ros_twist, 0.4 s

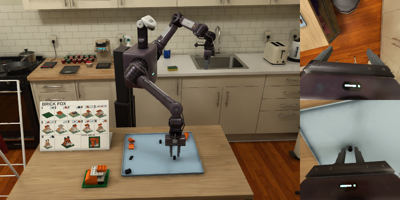R 421 -552 43, 0 0 -100, -96 -27 0, 28. L 498 118 355, 0 0 -100, 0 100 0, 110. Base. Camera 674 -1755 993, -28 85 -44, 95 30 -2

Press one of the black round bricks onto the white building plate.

right_twist: {linear: {x: 0.000, y: -0.002, z: -0.040}, angular: {x: 0.00, y: 0.00, z: 0.00}}
right_gripper: {position: 0.028}
left_twist: {linear: {x: 0.001, y: 0.000, z: 0.000}, angular: {x: 0.00, y: 0.00, z: 0.00}}
left_gripper: {position: 0.110}
cmd_vel: {linear: {x: 0.000, y: 0.000}, angular: {z: 0.000}}
